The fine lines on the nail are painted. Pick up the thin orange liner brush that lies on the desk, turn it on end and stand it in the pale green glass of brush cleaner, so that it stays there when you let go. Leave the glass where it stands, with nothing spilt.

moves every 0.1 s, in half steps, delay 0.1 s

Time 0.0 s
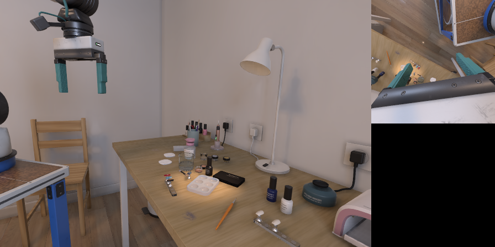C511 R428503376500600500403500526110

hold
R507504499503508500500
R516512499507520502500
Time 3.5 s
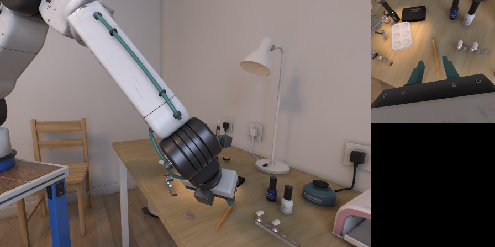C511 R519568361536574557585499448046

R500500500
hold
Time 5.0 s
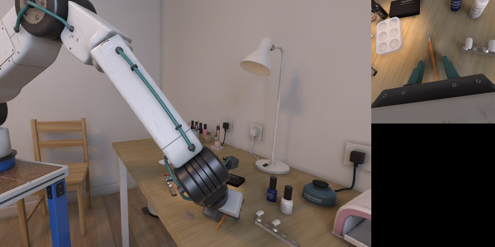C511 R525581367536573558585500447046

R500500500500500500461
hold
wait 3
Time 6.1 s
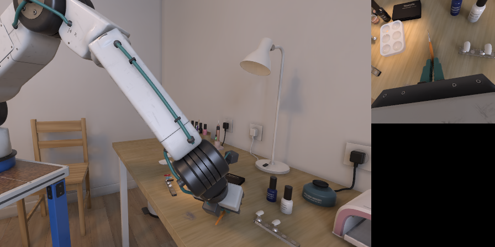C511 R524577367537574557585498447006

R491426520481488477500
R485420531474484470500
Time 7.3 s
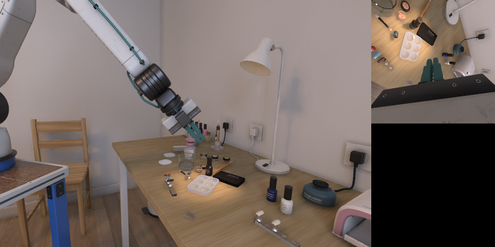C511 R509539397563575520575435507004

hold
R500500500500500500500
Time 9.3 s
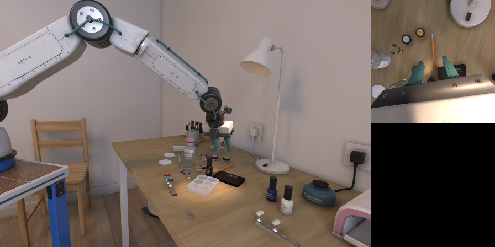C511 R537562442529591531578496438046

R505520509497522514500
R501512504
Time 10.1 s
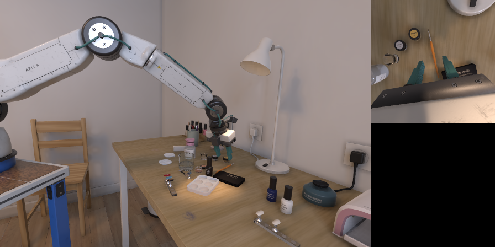C511 R539571444526593527572500431046

R507548507
R505538506
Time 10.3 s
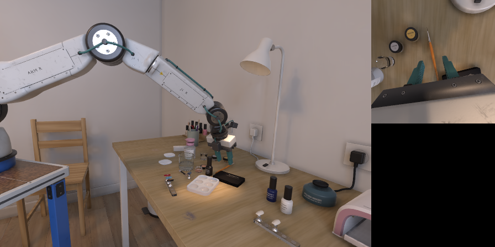C511 R540577445526593527572500431046

R504526504
R501520504
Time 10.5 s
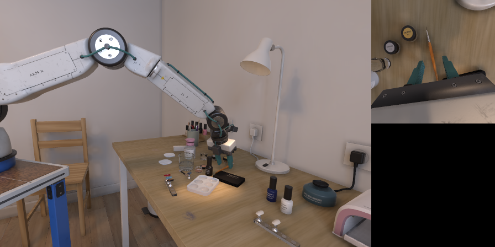C511 R541580446526593527572500431046

hold
hold
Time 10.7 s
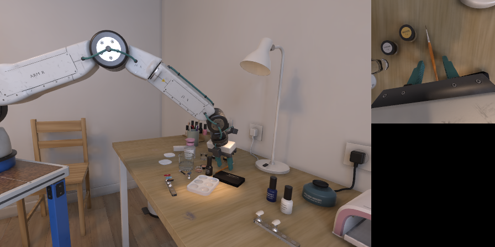C511 R541582446526593527572500431046

hold
hold
R500500500500502500462
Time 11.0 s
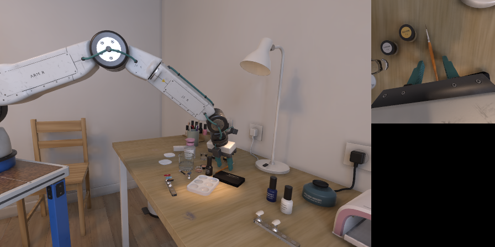C511 R541582446526593527572500431046

hold
hold
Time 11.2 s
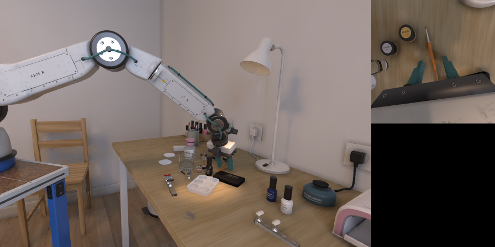C511 R541582446527593527571500430046

hold
hold
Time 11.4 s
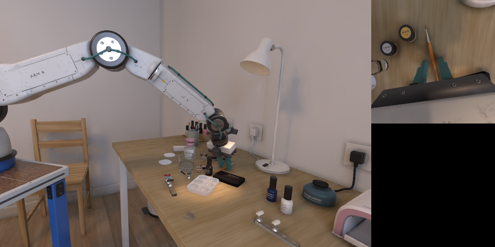C511 R541582446527593527571500430013

hold
R499490499500498500497
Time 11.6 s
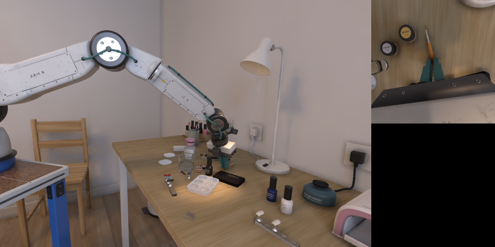C511 R541582446527593527571500430007

R499470499
R497450500497492497500
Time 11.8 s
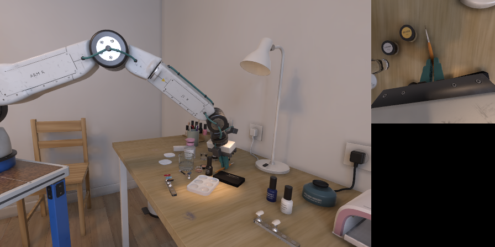C511 R541580446526593527572500431006

R494438500493480490509
R490430501489470483500
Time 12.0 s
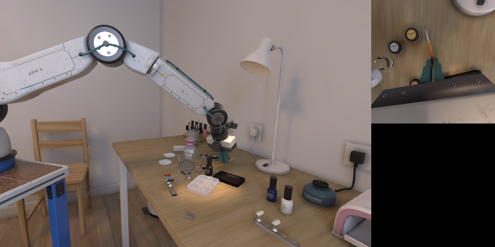C511 R540574446527593527575497434006

R486426500485464478500
R480428499481460474500
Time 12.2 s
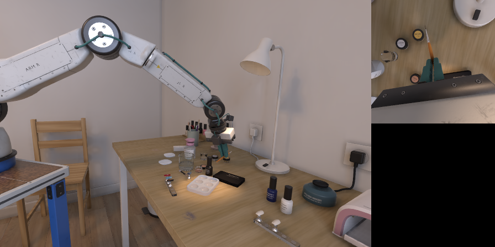C511 R539567446531592526582488444006

R479432498478456474500
R475438496475456477500
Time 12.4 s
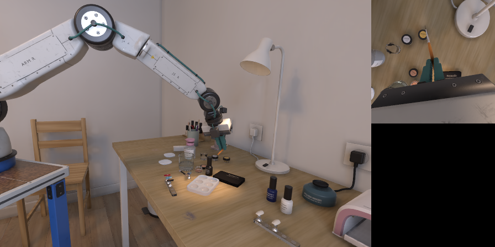C511 R537559446536590524588476459006

R473446495475458477500
R472452494472460477500
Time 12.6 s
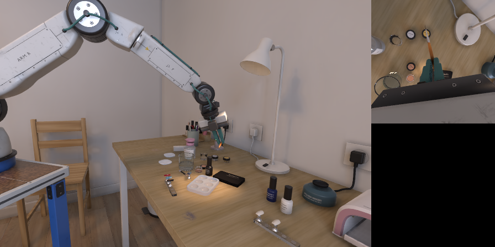C511 R534552446540589522591465477006

R471458492471460478500
R469462493468460481500
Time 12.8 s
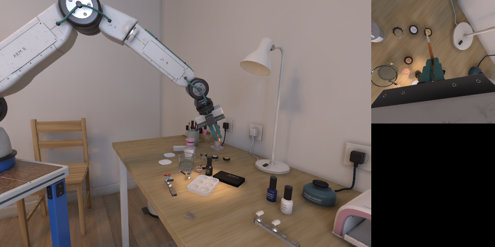C511 R531547445545587519589455495006

R469470491465462481500
R468476489465462481500
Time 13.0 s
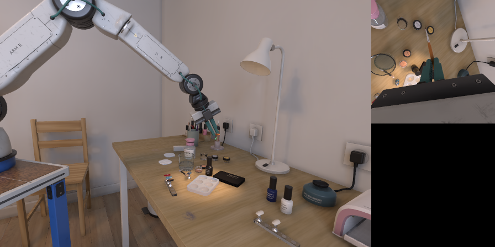C511 R528543444549586516585449515006

R469478488464462482500
R469484488462464486500
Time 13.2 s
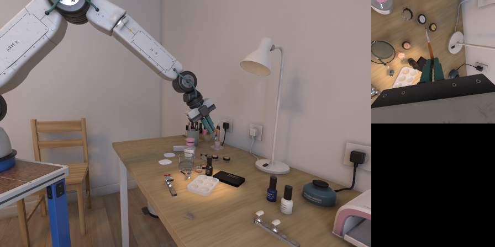C511 R524541443553584512577446534006

R468490486461466488500
R468494486459466489500
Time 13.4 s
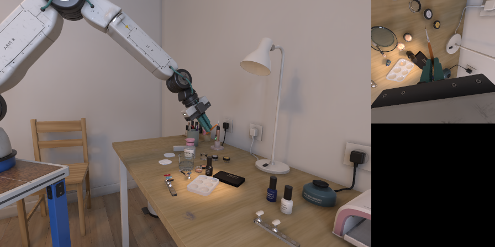C511 R521539441556582507569449551006

R469498485458466490500
R472502485461470493500
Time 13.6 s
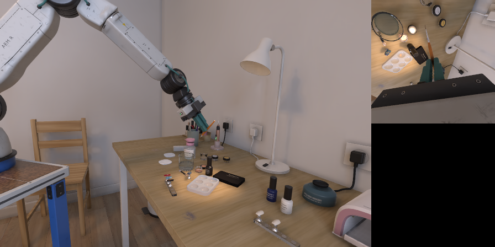C511 R517539440559581502559455567006

R476506487462474495500
R481508488466476496500
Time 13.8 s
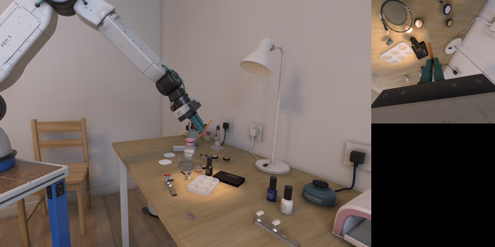C511 R514540438562578496547467582006

R482510490470480498500
R485512490475484499500
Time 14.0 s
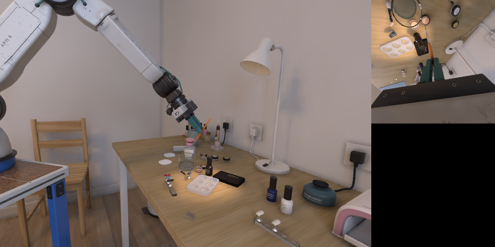C511 R512540437563577493542474587006

R487514493480488499500
R492512494489492500500
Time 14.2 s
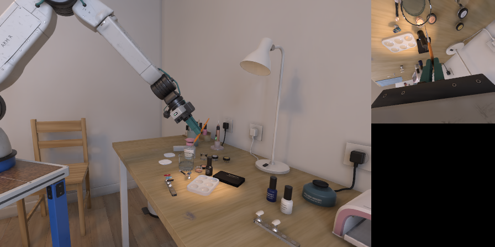C511 R511542436564576489536483591006

R496506498
hold
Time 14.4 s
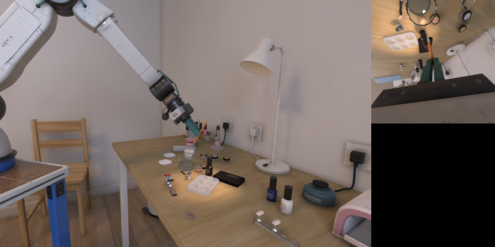C511 R510543435564576488534485593006

R500498500500500500500
hold
R496510504
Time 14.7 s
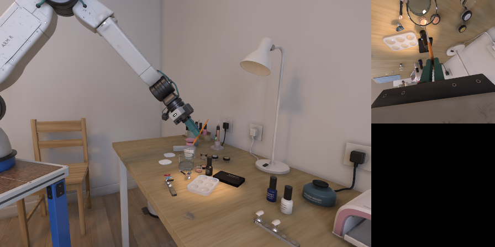C511 R510543435564576488534486593006

R488530508
R486544511499498499500
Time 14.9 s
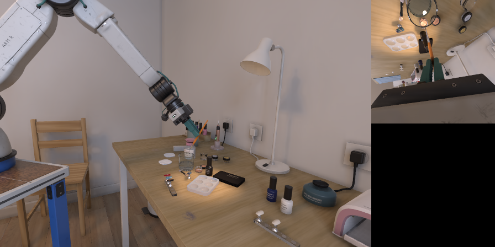C511 R509545436564576488534486593006

R484550512
R481552512
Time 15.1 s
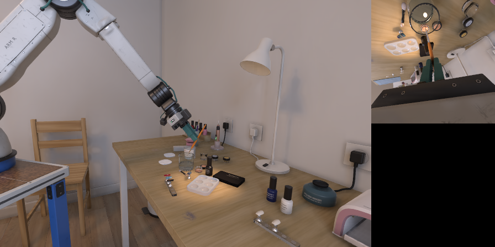C511 R507550437565575488533486593006

R484548512
R486538511
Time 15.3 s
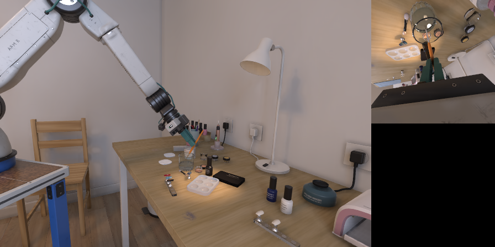C511 R505556438565575488533486593006

R488532508
R491522505
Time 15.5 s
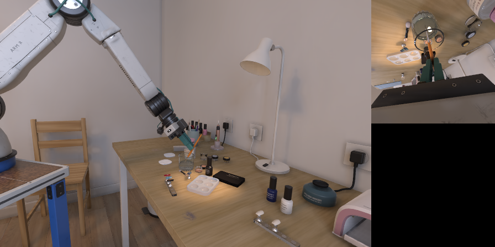C511 R504560440565575488533486593006

R494514503
hold
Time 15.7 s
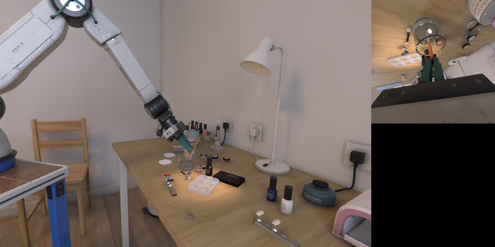C511 R503562440565575488533486593006

R500502500
hold
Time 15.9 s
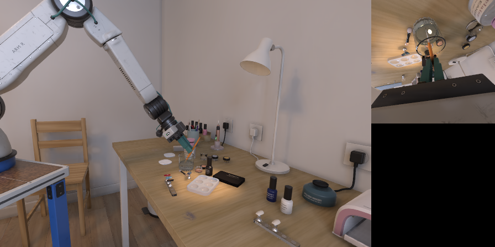C511 R503562440565575488533486593006

hold
hold
R500502500499500501540
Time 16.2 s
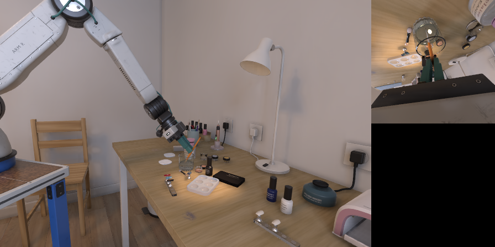C511 R503562440565575488533486593006

hold
hold
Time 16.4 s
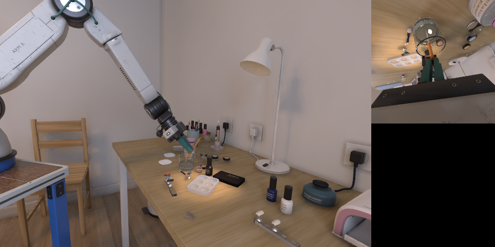C511 R503562440564575488533486593006

R497500500
hold
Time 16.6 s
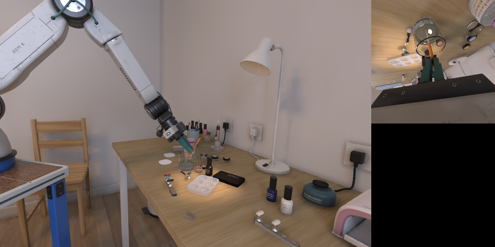C511 R503562440564576488533487593021

hold
hold
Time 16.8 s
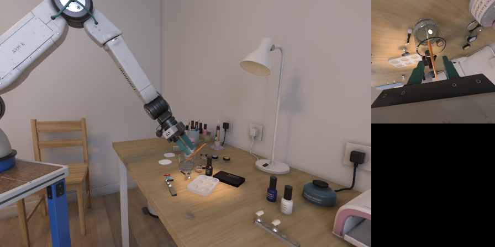C511 R503562440564576488533487593046

hold
R493492501
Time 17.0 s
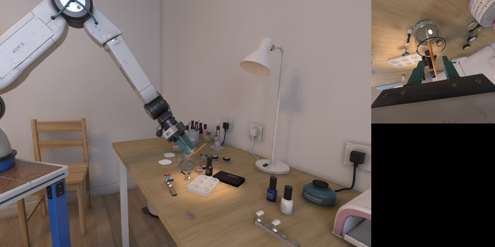C511 R503562440564576488533487593046

R482478504501500501500
R469462508
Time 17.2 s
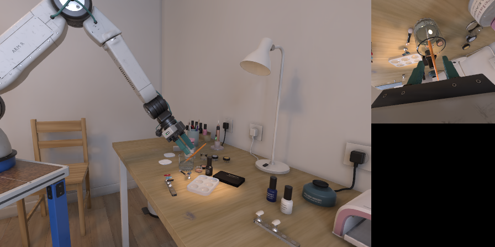C511 R502561440564576488533487593046

R459452509
R455448507
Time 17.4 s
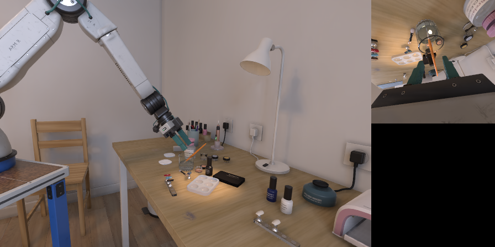C511 R498556441564576488533486593046

R459450506
R463456507
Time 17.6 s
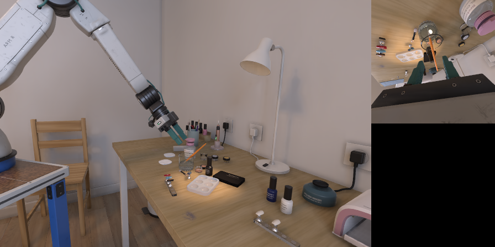C511 R493551442564576488533486593046

R467462506
R476472504
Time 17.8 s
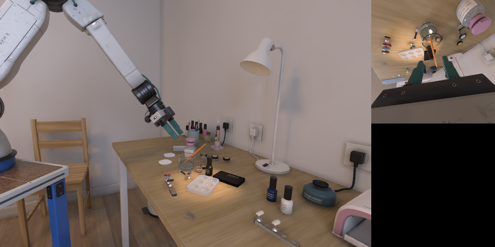C511 R489546443564576489533486593046

hold
hold
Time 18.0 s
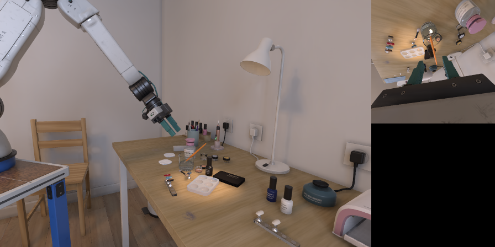C511 R487543443564576488533486593046

hold
hold
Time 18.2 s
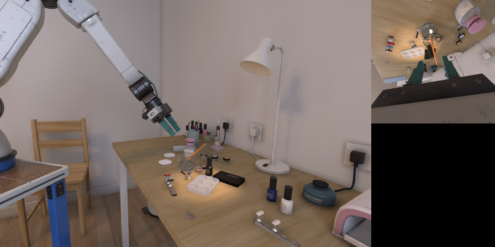C511 R487544443564576488533486593046

hold
hold
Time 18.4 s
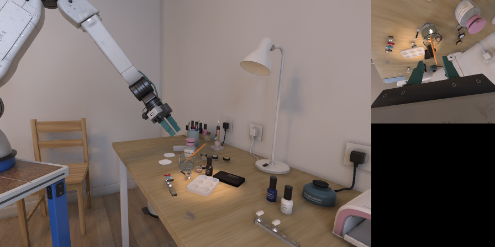C511 R487544443564576488533486593046

hold
hold
